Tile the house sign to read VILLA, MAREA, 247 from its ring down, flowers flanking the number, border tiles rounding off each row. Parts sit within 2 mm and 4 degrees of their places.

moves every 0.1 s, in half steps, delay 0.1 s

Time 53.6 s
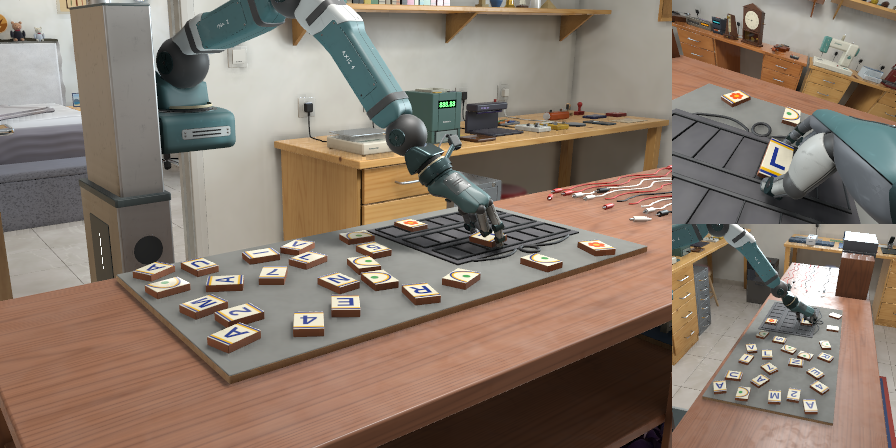C516 R569590540540590519544500410035t516512624i515580625m506545564e482481588

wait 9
Rt500504500i500496500
Rt500499500i500499500
Rt500498500i500502500
Rt500496500i500504500
Rt500492500i500509500m500499503
Rt500493500i500510500m500499506
Rt500496500i501506500m500500506
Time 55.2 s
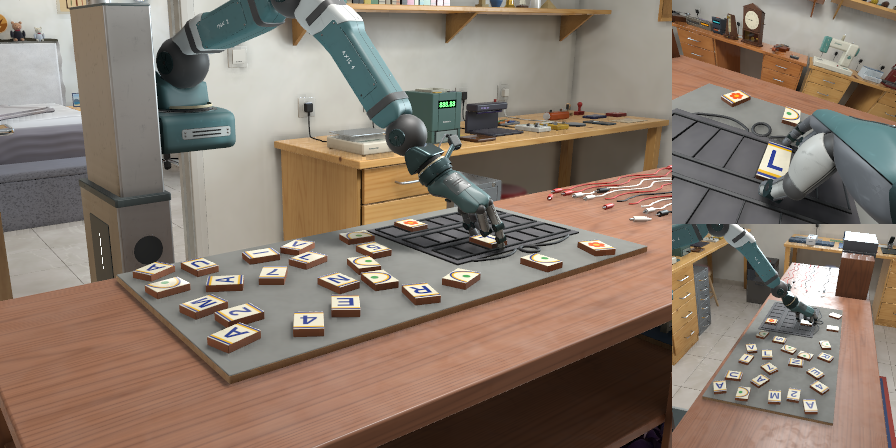C516 R569590540540590519544500410044t516506624i515586625m506544565e482481588

Ri501501500m500500506
Ri500499500m500500505
R501498498
R500492500m500500502
R500482500m500500501
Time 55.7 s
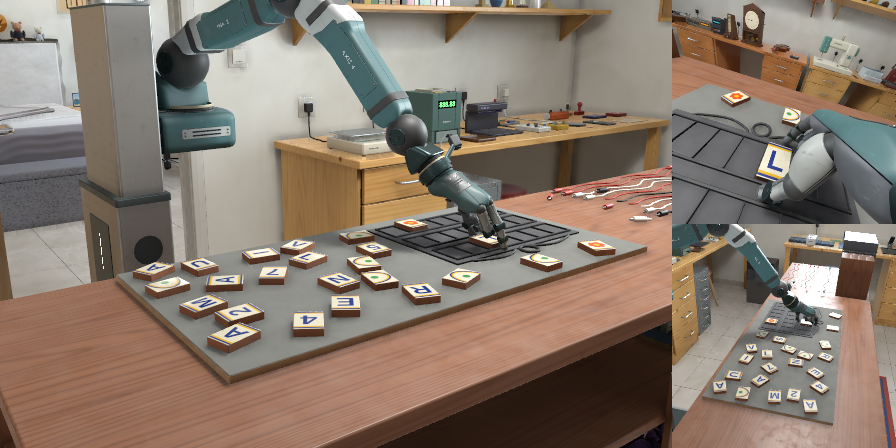C516 R569590539540590519544500410048t516504624i515589625m506543573e482481588

R495474489500502500500
R489472468499504502500
R475478441498506506500
R462482415497506508500
R451488400495508507500
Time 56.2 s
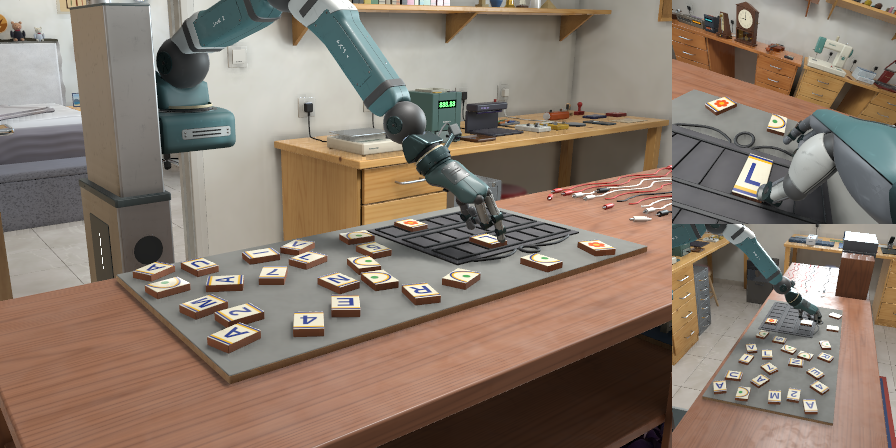C516 R566584531538591517541500409048t516504624i515589625m506543574e479478586

R444492392495510507500
R436496389496510509500
R432498389496510509500
R427504392496510509500
R421508396496510509500
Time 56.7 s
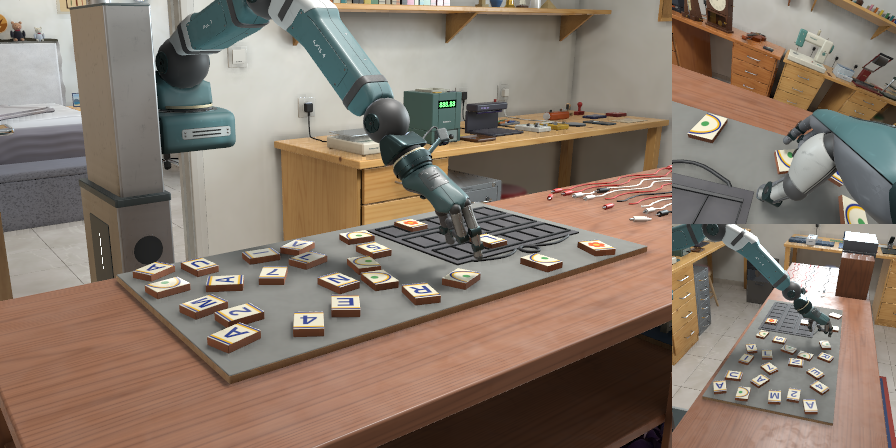C516 R550582502532594511533500406048t516504624i515589625m506543574e472481576

R425510406497508508500
R433512419497508508500
R446514438498506506500
R463516459499504504500
R479514478
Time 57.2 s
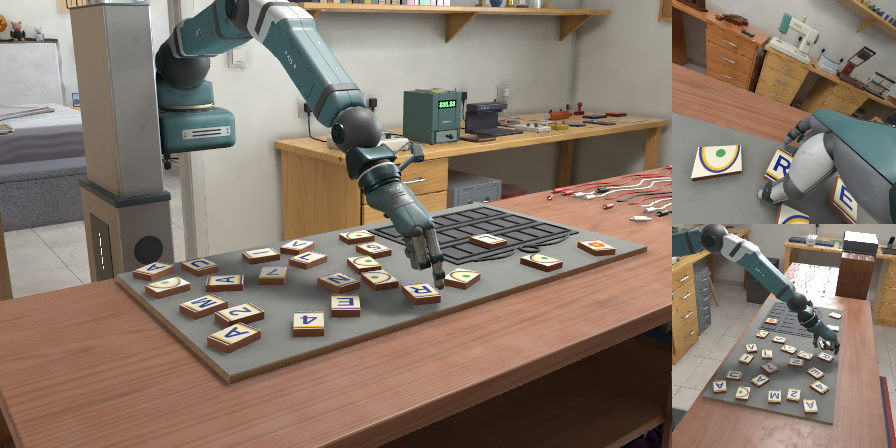C516 R534585482527596508527500404048t516504624i515589625m506543574e465489566

R490506490
hold
hold
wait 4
R501510498
R503520500
